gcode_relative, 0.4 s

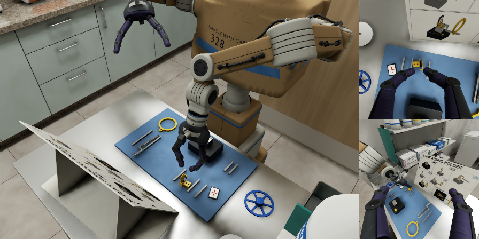R 413 -115 382, 57 66 -49, 72 -69 -10, 126, tips 0 -74 146, 0 74 147. L 481 126 100, 33 8 -94, 23 -97 0, 17, tips 0 17 146, 0 -17 147. Base. Camera 864 452 768, -53 -49 -69, -68 74 0

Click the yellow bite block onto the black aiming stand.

T2 G91 G1 X3.9 Y-1.4 Z-8.5 A0.0 B0.0 C0.0 S17.2
